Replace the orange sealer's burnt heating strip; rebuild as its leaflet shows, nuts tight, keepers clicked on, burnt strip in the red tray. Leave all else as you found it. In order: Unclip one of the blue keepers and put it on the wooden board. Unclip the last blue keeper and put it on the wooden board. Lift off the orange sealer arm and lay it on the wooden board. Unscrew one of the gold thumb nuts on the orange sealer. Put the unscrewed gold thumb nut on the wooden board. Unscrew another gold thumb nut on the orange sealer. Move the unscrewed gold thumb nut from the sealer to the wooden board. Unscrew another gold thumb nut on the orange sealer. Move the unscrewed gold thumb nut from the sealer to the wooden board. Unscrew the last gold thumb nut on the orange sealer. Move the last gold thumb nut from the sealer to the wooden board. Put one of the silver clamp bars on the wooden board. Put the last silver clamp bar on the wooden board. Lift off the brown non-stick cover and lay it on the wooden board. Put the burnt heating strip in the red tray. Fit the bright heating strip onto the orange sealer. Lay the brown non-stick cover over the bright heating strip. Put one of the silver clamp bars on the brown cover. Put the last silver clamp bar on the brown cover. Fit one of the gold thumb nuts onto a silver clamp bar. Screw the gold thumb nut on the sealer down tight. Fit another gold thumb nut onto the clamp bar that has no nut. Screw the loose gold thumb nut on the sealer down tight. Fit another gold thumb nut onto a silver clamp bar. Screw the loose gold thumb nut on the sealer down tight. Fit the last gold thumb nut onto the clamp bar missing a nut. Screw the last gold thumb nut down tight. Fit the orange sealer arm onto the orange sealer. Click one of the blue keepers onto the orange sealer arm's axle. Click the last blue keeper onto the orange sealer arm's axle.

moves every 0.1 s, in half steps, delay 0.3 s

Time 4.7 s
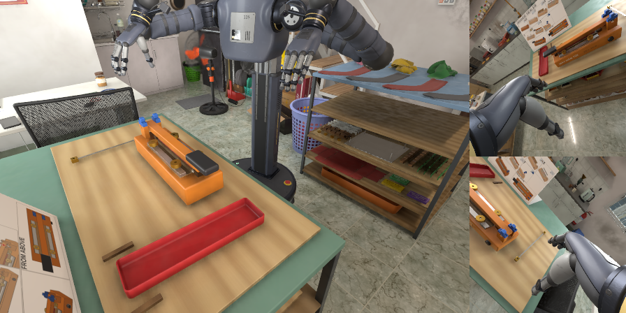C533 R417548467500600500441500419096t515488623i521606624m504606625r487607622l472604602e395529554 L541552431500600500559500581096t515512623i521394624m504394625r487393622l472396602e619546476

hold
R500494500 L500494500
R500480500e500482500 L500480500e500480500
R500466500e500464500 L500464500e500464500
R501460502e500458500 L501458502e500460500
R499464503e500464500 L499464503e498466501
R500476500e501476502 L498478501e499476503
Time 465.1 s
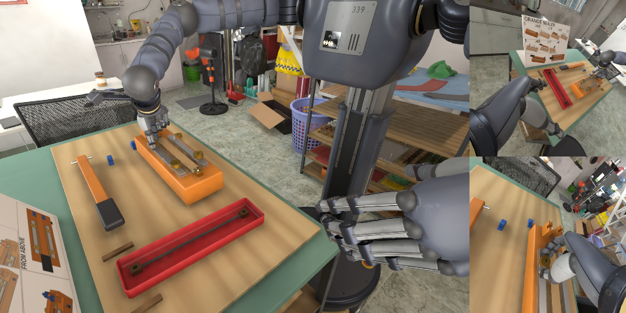C533 R439585408499600500465500594031t515523625i524570626m507570625r490540566l479539560e462511458 L538546304481557580592482535096t515512623i521394624m504394625r487393622l472396602e627548318

R512454577501468497500e492462600
R513476595502464499500e499470616
R515494599500462500500e508486621
R515520592500466500500e514502611
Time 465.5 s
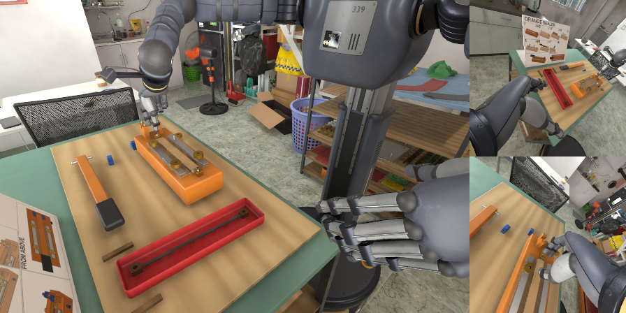C533 R441573418500600500443500582032t515523625i524570626m507570625r490540566l479539560e460503474 L538546304481557580592482535096t515512623i521394624m504394625r487393622l472396602e627548318

R515544583502472499500
R510564569502474499500
R508578557500476500500
R507574546500480500500
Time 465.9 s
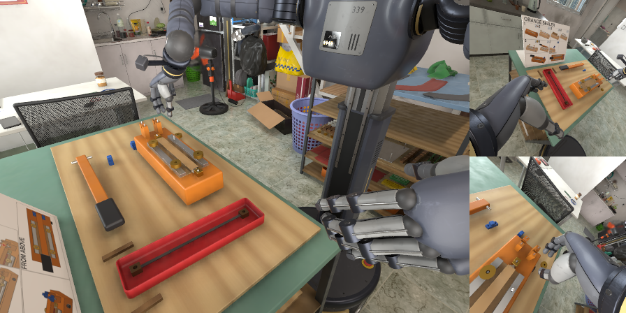C533 R445576439499600500424499565032t515523625i524570626m507570625r490540566l479539560e463503498 L538546304481557580592482535096t515512623i521394624m504394625r487393622l472396602e627548318

R507562537500486500500
R504542525500492500500
R502522512500494500500
R501508506
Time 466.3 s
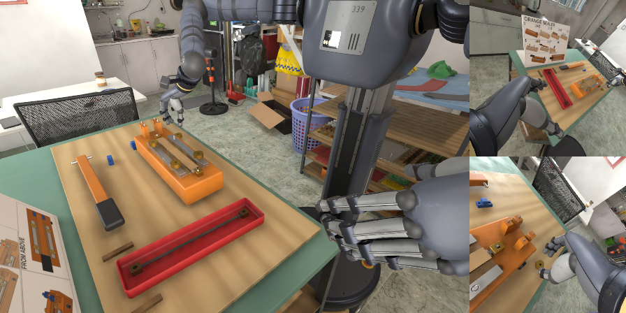C533 R446592450500600500415500552032t515523625i524570626m507570625r490540566l479539560e466509508 L538546304481557580592482535096t515512623i521394624m504394625r487393622l472396602e627548318

hold
R500500500
hold
hold
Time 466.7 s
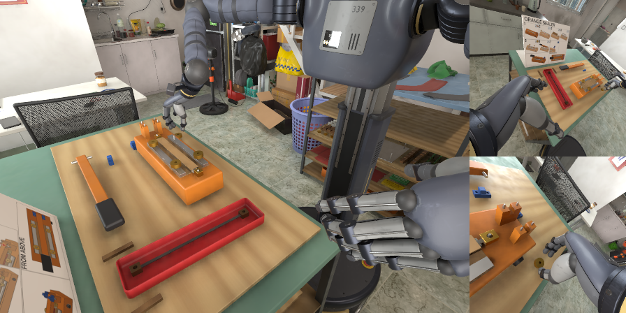C533 R447595452500600500413500550032t515523625i524570626m507570625r490540566l479539560e467510510 L538546304481557580592482535096t515512623i521394624m504394625r487393622l472396602e627548318

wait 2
R500504500
R498508501
R498516501
R500524500
R500526500
R500524500
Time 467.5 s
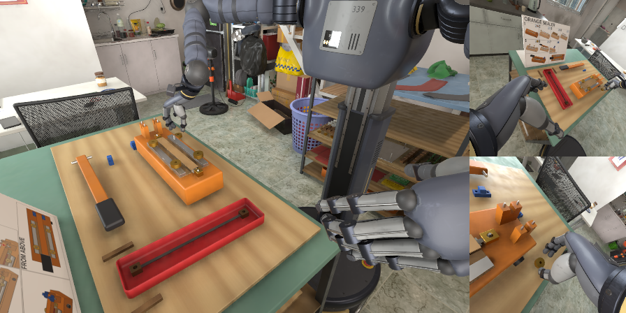C533 R446597452500600500413500550032t515523625i524570626m507570625r490540566l479539560e467511509 L538546304481557580592482535096t515512623i521394624m504394625r487393622l472396602e627548318

R500518500
R500510500
hold
hold
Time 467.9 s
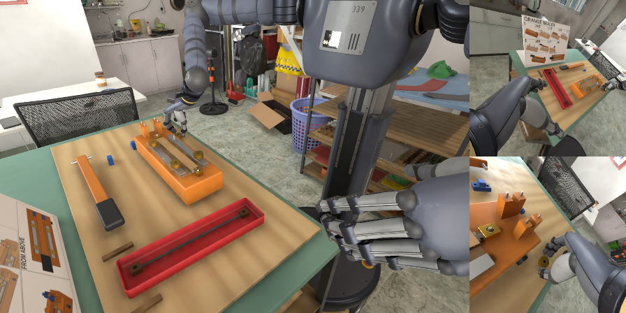C533 R446602452500600500413500550032t515523625i524570626m507570625r490540566l479539560e466513507 L538546304481557580592482535096t515512623i521394624m504394625r487393622l472396602e627548318

hold
Rt500506500i500493500m500495500
hold
Rt500505500i500493499m500495500
Ri500493499m500495500
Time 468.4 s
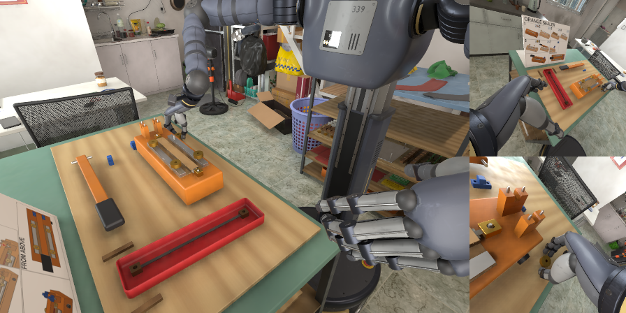C533 R446603451500600500413500550029t515525625i524569626m507569625r490540566l479539560e466513507 L538546304481557580592482535096t515512623i521394624m504394625r487393622l472396602e627548318

Rt500500499i500498500m500495500
Rt500505498i499498499m500499499
Rt501512497i499496498m499498498r500501498l500501498
Rt501515496i499494498m499497498r500500497l501500497
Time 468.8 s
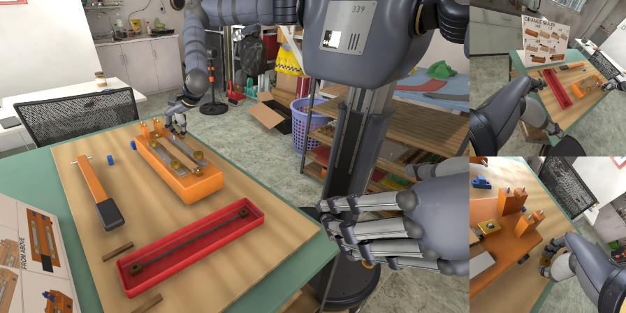C533 R446603452500600500413500550021t515526625i524563626m507563626r490540566l479539560e466513507 L538546304481557580592482535096t515512623i521394624m504394625r487393622l472396602e627548318

Rm500495498r500500497l501500497
R500496500t501512497i499493498m500495498r500500497l501500497
R500490500i499492498r500500497
R500484500r500500497l500500498
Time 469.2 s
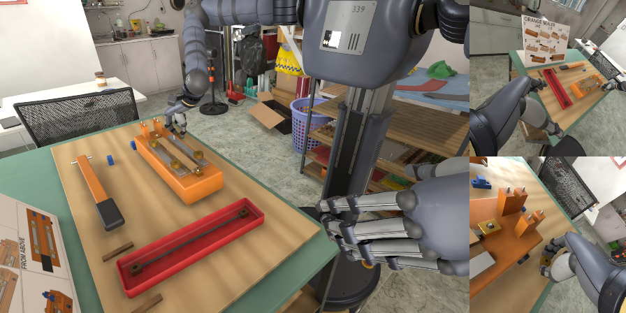C533 R446603452500600500413500550019t515530624i524564626m506564625r490540563l479539557e466513507 L538546304481557580592482535096t515512623i521394624m504394625r487393622l472396602e627548318

R501478502t502513497r500500497l500500498
R500474500l500500498
R500476500r500501497l500501498
R500484500m500494498
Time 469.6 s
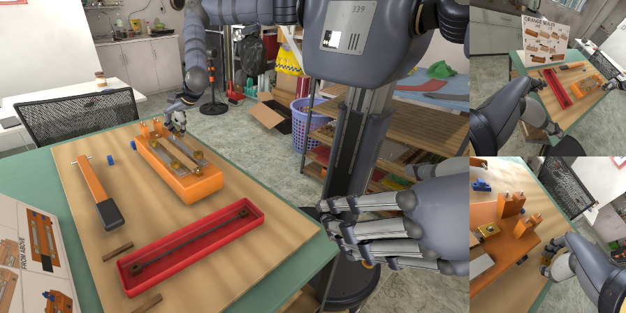C533 R446600452500600500413500550019t515529624i524563626m506564625r490540560l479539554e467512509 L538546304481557580592482535096t515512623i521394624m504394625r487393622l472396602e627548318

R500492500i498492497l500501499
R500496500
Rt501514496r500501499l500501499
hold
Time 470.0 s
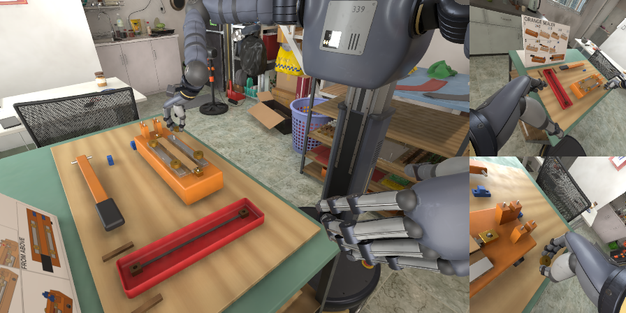C533 R446596452500600500413500550019t515529624i524563626m506564625r490541557l479540552e467511510 L538546304481557580592482535096t515512623i521394624m504394625r487393622l472396602e627548318

hold
Ri499492498r499502499
hold
hold
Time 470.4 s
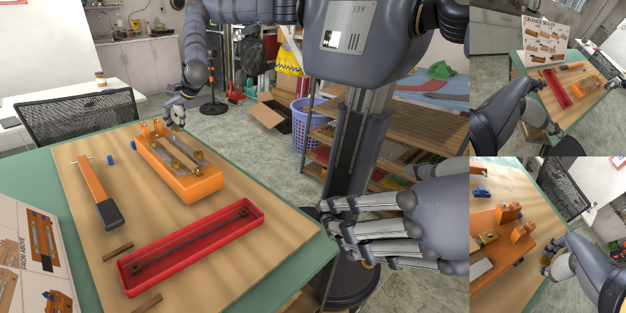C533 R446596452500600500413500550019t515529624i524563625m506563625r490542556l478541551e467511510 L538546304481557580592482535096t515512623i521394624m504394625r487393622l472396602e627548318

R501496497500494500500
R502490495500486500500
R501476490500466500500
R503464485499446498500e521482543
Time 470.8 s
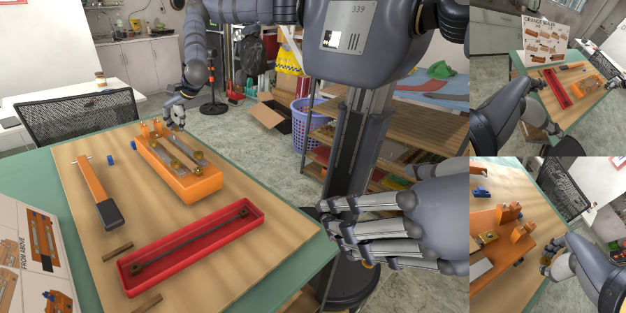C533 R446596451500600500413500548019t515529624i524563625m506563625r490543556l478541551e467511510 L538546304481557580592482535096t515512623i521394624m504394625r487393622l472396602e627548318

R505456479499428498500e530482559
R506454477498416501500e541492571
R506456477498412501500e548500572
R504458478498412501500e548502563
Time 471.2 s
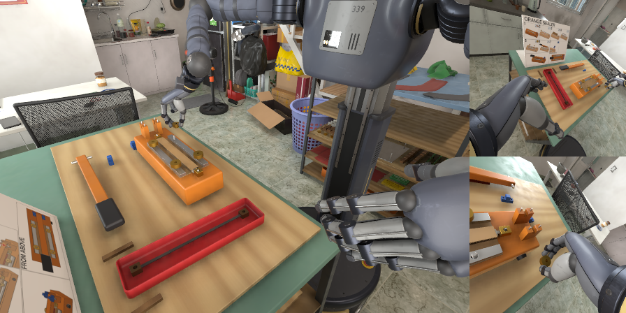C533 R447588448501600500401501512019t515529624i524563625m506563625r490543556l478541551e472507519 L538546304481557580592482535096t515512623i521394624m504394625r487393622l472396602e627548318

R505460475497414499500
R505462472499416498500
R506472469500420500500
R504486470497424499500
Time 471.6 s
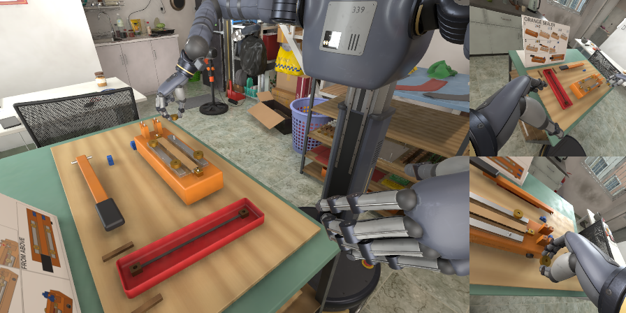C533 R448579442500600500415500448019t515529624i524563625m506563625r490543556l478541551e482507532 L538546304481557580592482535096t515512623i521394624m504394625r487393622l472396602e627548318

R504494473497426499500
R503498476497428499500
R503500476500428500500
R503500476500426500500
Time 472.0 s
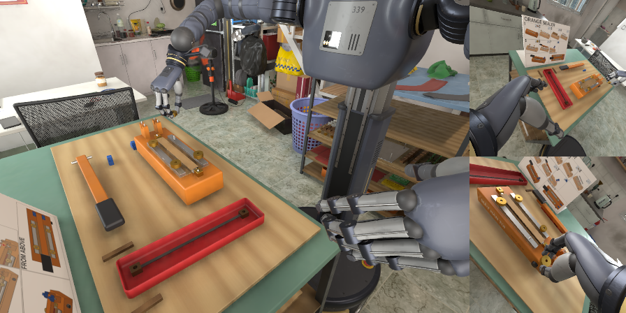C533 R449575436500600500459500409019t515529624i524563625m506563625r490543556l478541551e482507532 L538546304481557580592482535096t515512623i521394624m504394625r487393622l472396602e627548318

R504498478498424501500
R506498477497420499500
R506500474499414498500
R505502472500412500500
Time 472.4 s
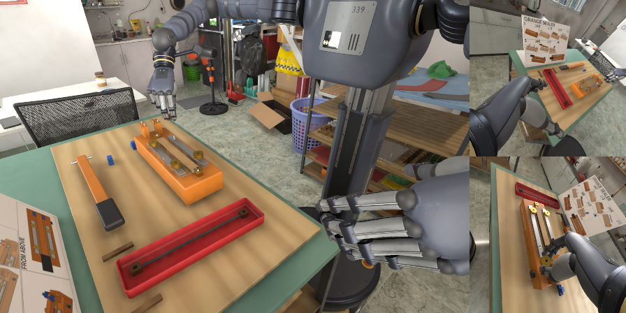C533 R450575431500600500514500401019t515529624i524563625m506563625r490543556l478541551e475506524 L538546304481557580592482535096t515512623i521394624m504394625r487393622l472396602e627548318

R504502473500410500500
R505506475500410500500
R506512474500412500500e469504401
R506520474500420500500
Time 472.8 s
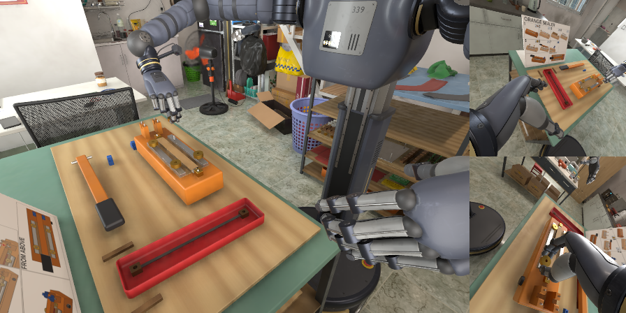C533 R451576425501600500572499431019t515529624i524563625m506563625r490543556l478541551e465507506 L538546304481557580592482535096t515512623i521394624m504394625r487393622l472396602e627548318

R505526475498432501500
R504524482500452500500
R501516493501474502500
R499506498501488502500
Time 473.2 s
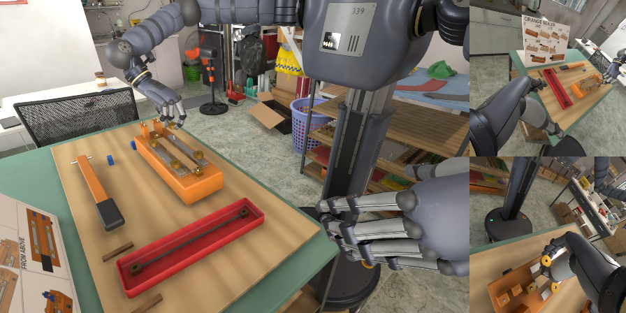C533 R452580419501600499599499485019t515529624i524563625m506563625r490543556l478541551e460510486 L538546304481557580592482535096t515512623i521394624m504394625r487393622l472396602e627549318

hold
hold
R500500500
hold
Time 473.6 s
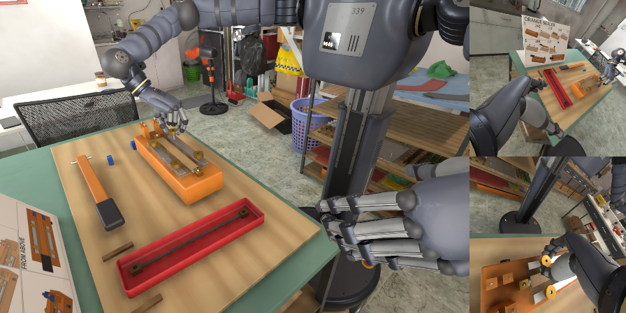C533 R452582418501600500600499498019t515529624i524563625m506563625r490543556l478541551e460511481 L538546304481557580592482535096t515512623i521394624m504394625r487393622l472396602e627548318

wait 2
R503500501
R503504501498500501500
R500506500
R500508500
R500510500
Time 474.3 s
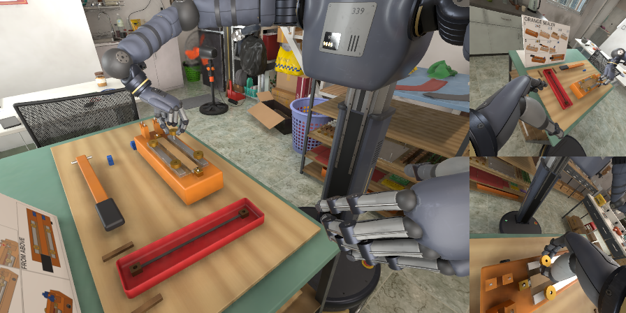C533 R452582418500600500600500498019t515529624i524563625m506563625r490543556l478541551e460511482 L538546304481557580592482535096t515512623i521394624m504394625r487393622l472396602e627549318

R500510500
R500506500
R500504500
hold
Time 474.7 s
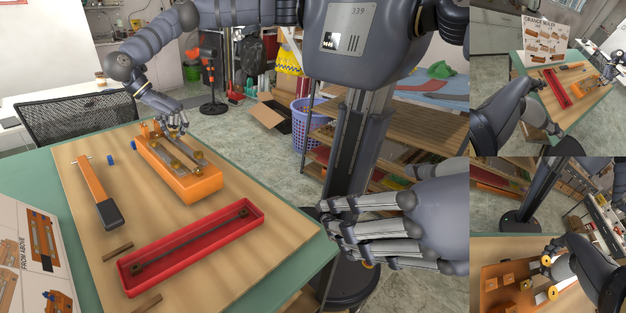C533 R452585418500600499600500498019t515529624i524563625m506563625r490543556l478541551e460512481 L538546304481557580592482535096t515512623i521394624m504394625r487393622l472396602e627549318

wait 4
R500502500501516502500
R500502500503536501500e502494524
R500502500500564500500
R500502500500592500500e512494580
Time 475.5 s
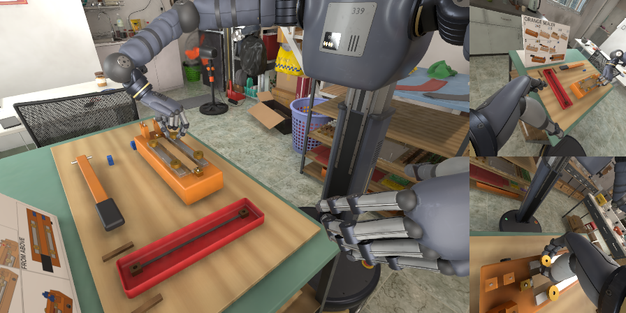C533 R452585418500600499600500496019t515529624i524563625m506563625r490543556l478541551e460513482 L538546304481557580592482535096t515512623i521394624m504394625r487393622l472396602e627549318

R501502502500604500500
R499502503498604501500t503514496i498491497e522490588
R498502501498596501500
R498502501498588501500e522476558 Le499500498
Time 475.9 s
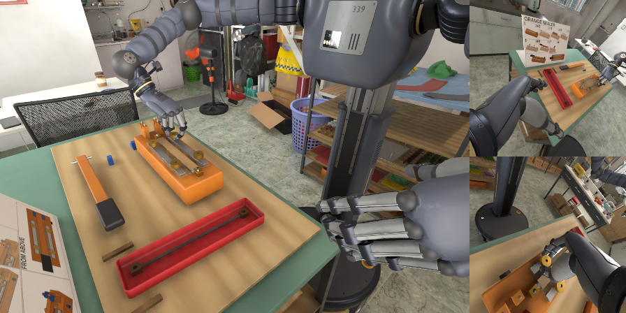C533 R452585418500600501583501444018t514529624i524563625m506563625r490543556l478541551e463511497 L538546304481557580592482535096t515512623i521394624m504394625r487393622l472396602e627548318

R498502501498578501500
R498502501500566500500
R498502501500556500500
R499502503500552500500
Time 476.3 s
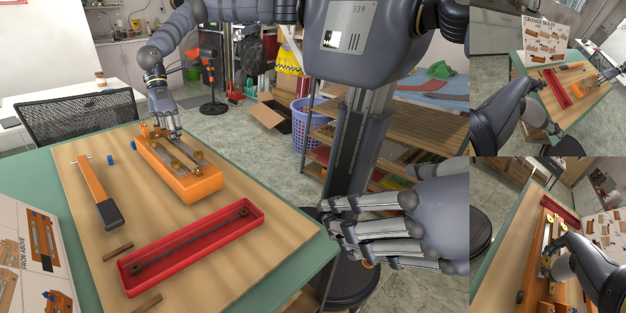C533 R452585418500600501527501404018t514530624i524563625m506564625r490543556l478541551e467507510 L538546304481557580592482535096t515512623i521394624m504394625r487393622l472396602e627548318

R501502502500554500500e506510515
R499502503500556500500
R499502503500558500500
R498502501500558500500
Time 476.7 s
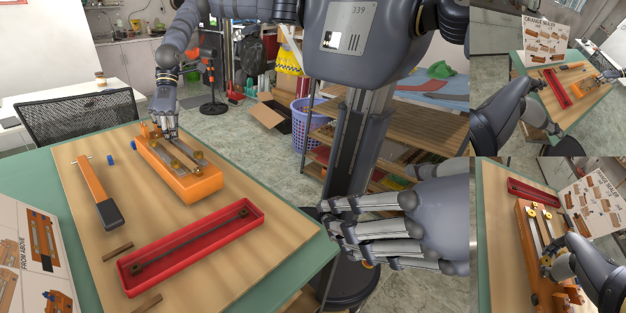C533 R452585418500600501484501401019t515530624i524563625m506564625r490543556l478541551e469505514 L538546304481557580592482535096t515512623i521394624m504394625r487393622l472396602e627548318

R498502501501568502500t503513497
R498502501501582502500
R498502501500592500500
R498502501500600500500e471514425
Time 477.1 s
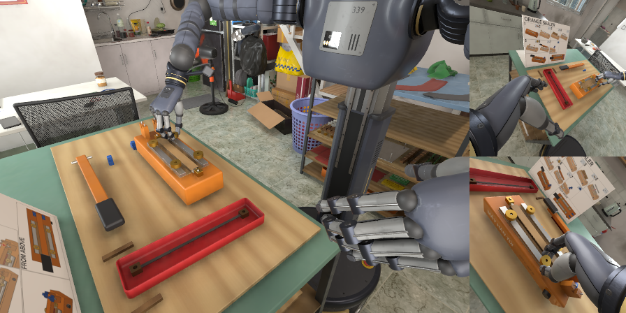C533 R452585418500600500443500418018t515530624i524563625m506564625r490543556l478541551e468509513 L538546304481557580592482535096t515512623i521394624m504394625r487393622l472396602e627548318

R498502501502604499500
R498502501503604501500
R499502503503606501500e482522400
R499502503502606499500
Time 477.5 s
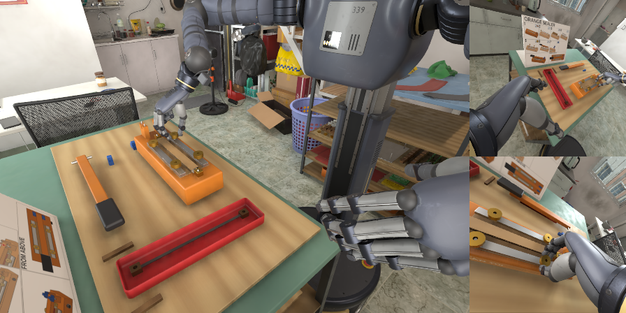C533 R452585418500600499403500476019t516529624i524563625m506563625r490543556l478541551e463513499 L538546304481557580592482535096t515512623i521394624m504394625r487393622l472396602e627548318

R501502502502606499500e496522420
R501502502502604499500e498500424
R501502502502592499500e498474433
R501500502502570499500i499492498m500497499e499472453
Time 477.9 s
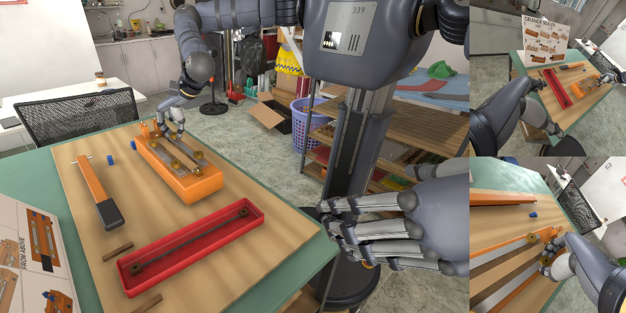C533 R452585418500600499415500553019t516529625i523563625m506562625r490543556l478541551e460518480 L538546304481557580592482535096t515512623i521394624m504394625r487393622l472396602e627548318

R500500500502554499500
R500500500500548500500
R498502501499534498500e504540500
R496502502499514498500
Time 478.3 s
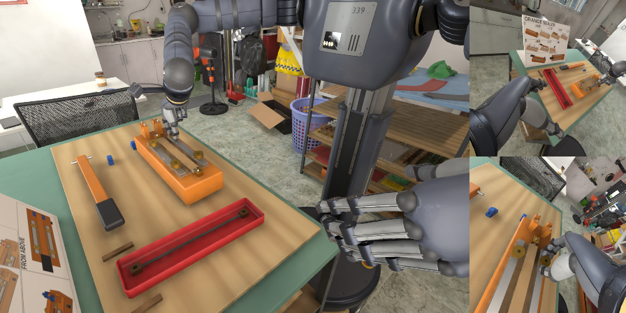C533 R452585418500600500463500593019t515529625i524563625m506563625r490543556l478541551e460514469 L538546304481557580592482535096t515512623i521394624m504394625r487393622l472396602e627548318

R499500503500504500500e502516504
Re501508502
hold
hold
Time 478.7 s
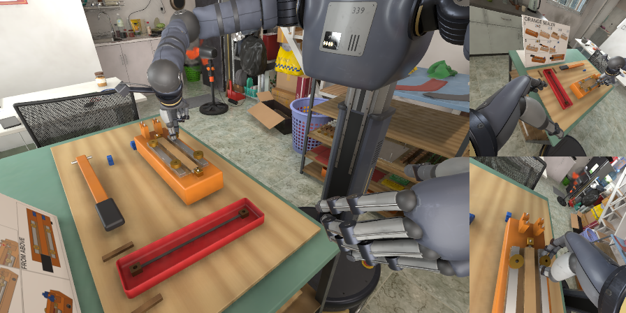C533 R452585418500600500483500598019t515529625i524563625m507563625r490543556l478541551e461520469 L538546304481557580592482535096t515512623i521394624m504394625r487393622l472396602e627548318

R498502501500496500500t501509498i499495499m500497499
R498502501500486500500t500501500i500499500m500499500e498488501
R498502501500450500500t500499500i500501500m500501500
R498502501500414500500t500498500i500503500m500503500
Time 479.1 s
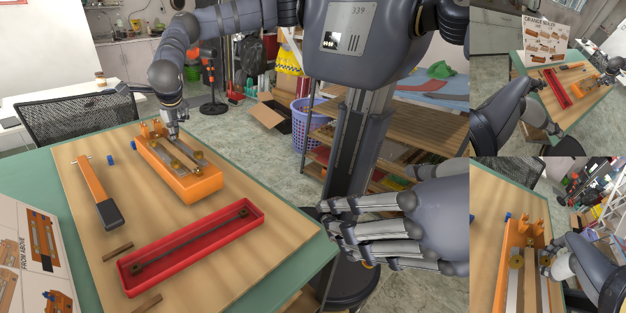C533 R452585418500600500482500598019t515529625i524563625m507563625r490543556l478541551e461520469 L538546304481557580592482535096t515512623i521394624m504394625r487393622l472396602e627548318

R498500501500400500500t500497500i500504500m500504500e495470541
R500498500500398500500t500497500i500504500m500504500
R501498502500396500500m500502500
R501500502499396498500e505476581
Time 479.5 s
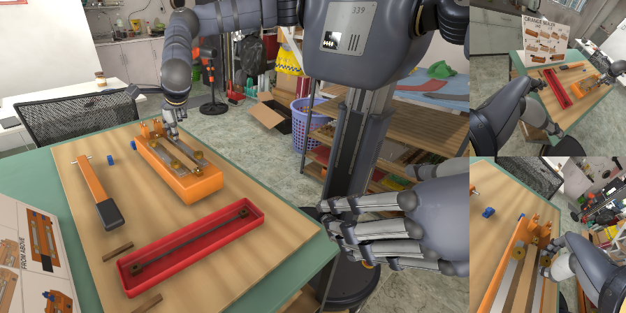C533 R452585418500600500440500580024t515526625i524565626m507565625r490543556l478541551e460515475 L538546304481557580592482535096t515512623i521394624m504394625r487393622l472396602e627548318

R501500502497396499500i500501500r500499502l501498502
R500498500497396499500t500501500r500498506l501498505e519482594
R500500500500398500500m500501500r500498504l501498505
R500498500498398501500r500497504
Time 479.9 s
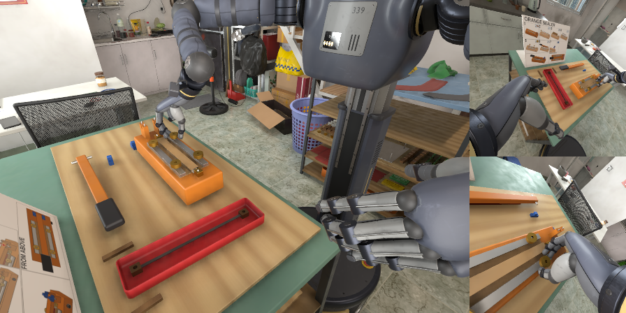C533 R452585418501600501401501513029t515524625i524568626m507568625r490543556l478541551e461510492 L538546304481557580592482535096t515512623i521394624m504394625r487393622l472396602e627548318

R500498500497406499500r500498504l500500502e527484572 Le499500498
R500500500499414498500l500500502
R497500499497424499500
R497498499496440497500r500501502l501500502
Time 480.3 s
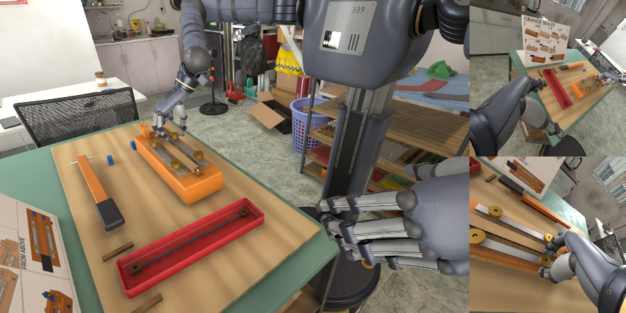C533 R452585418500600501420501439029t515525625i524569626m507569625r490540562l479539556e467507510 L538546304481557580592482535096t515512623i521394624m504394625r487393622l472396602e627548318

R497498499499450498500
R497498499500452500500
R497498499500450500500l500500501
R497500499498448501500e497514495
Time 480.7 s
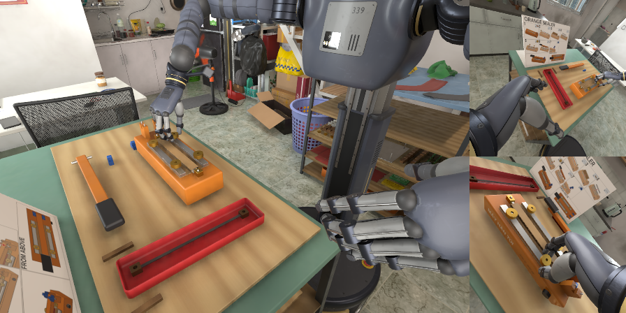C533 R452585418500600501462501407029t515525625i524569626m507569625r490540565l479539559e469504513 L538546304481557580592482535096t515512623i521394624m504394625r487393622l472396602e627548318

R498500501499448498500e497532499
R499500503499448498500e497536495 Le498500501
R500500500500440500500e493540483 Le496500502
R502500499500422500500
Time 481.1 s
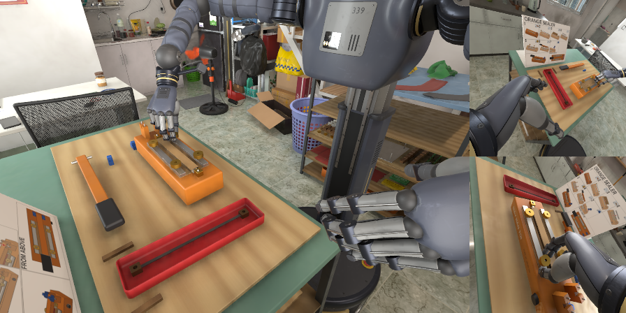C533 R452585418500600501500501400029t515525625i524569626m507569625r490540566l479539560e468506512 L538546304481557580592482535096t515512623i521394624m504394625r487393622l472396602e627549318

R502500499499406498500
R499500498500398500500
R499500498500396500500
R500500500500396500500e481508406
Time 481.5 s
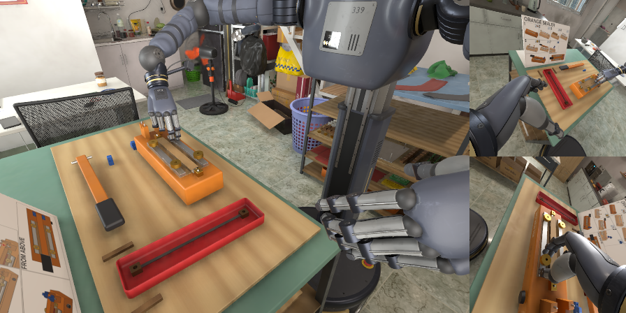C533 R452585418500600501550500414029t515525625i524569626m507569625r490540566l479539560e465513504 L538546304481557580592482535096t515512623i521394624m504394625r487393622l472396602e627549319

R500500500500404500500
R500500500501430502500
R500500500503458501500
R498498501503480501500
